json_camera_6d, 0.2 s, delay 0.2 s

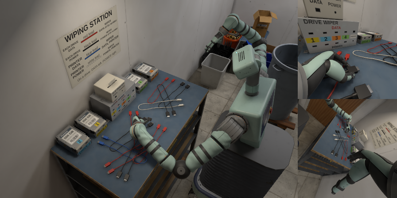R 421 -333 1583, -9 58 81, -85 38 -36, 81, tips 13 -10 103, 18 89 104, 3 90 105. L -35 127 1446, 49 8 87, 75 47 -47, 7, tips 14 -26 103, 14 -55 105, 5 -37 57. Base. Camera 1132, 0 -70 -71
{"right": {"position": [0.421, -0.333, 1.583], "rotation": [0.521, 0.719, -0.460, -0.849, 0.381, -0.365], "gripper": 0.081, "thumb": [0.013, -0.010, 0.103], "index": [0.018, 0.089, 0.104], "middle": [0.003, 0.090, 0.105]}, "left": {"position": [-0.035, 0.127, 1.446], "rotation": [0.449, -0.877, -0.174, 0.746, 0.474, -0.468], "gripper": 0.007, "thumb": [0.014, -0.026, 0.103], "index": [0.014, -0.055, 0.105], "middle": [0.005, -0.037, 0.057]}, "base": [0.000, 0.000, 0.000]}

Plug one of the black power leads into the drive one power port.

{"right": {"position": [0.421, -0.333, 1.582], "rotation": [0.520, 0.719, -0.460, -0.849, 0.381, -0.365], "gripper": 0.081, "thumb": [0.013, -0.010, 0.103], "index": [0.018, 0.089, 0.104], "middle": [0.003, 0.090, 0.105]}, "left": {"position": [-0.036, 0.114, 1.430], "rotation": [0.447, -0.878, -0.170, 0.746, 0.471, -0.471], "gripper": 0.000, "thumb": [0.015, -0.041, 0.098], "index": [0.015, -0.037, 0.098], "middle": [0.005, -0.037, 0.055]}, "base": [0.000, 0.000, 0.000]}
